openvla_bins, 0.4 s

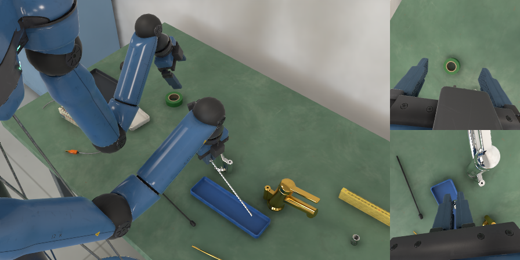R 37 73 1207, 2 50 86, 78 -54 30, 11. L -52 -186 1394, 34 43 84, -12 90 -42, 94. Camera 1072, -3 -68 -73

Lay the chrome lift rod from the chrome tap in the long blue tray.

126 135 132 115 129 119 0 128 128 128 128 128 128 255
